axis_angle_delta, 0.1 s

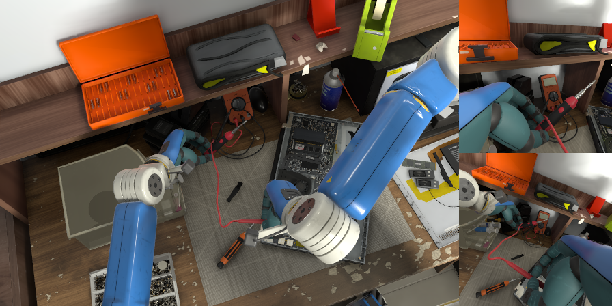R 403 141 235, 3 32 -95, 87 -47 -13, 0, tips 18 36 106, 19 52 109, 7 45 62. L 642 152 135, -13 -66 -74, -98 19 0, 11, tips 15 -33 124, 21 -59 125, 3 -59 125. Camera 169 279 990, 45 -17 -87, -48 -88 -7

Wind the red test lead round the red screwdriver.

right position: -1.5 0.1 -5.3; rotation: -0.57 0.24 -0.78 1.3; thumb: 0.1 1.1 -0.6; index: 0.2 -1.1 -0.8; middle: 0.0 -0.1 0.1
left position: 0.9 0.0 0.6; rotation: -0.97 0.14 0.20 4.9; gripper: 0.0; thumb: 0.3 -2.2 -0.8; index: -0.1 1.5 -0.6; middle: 0.1 0.9 -0.3
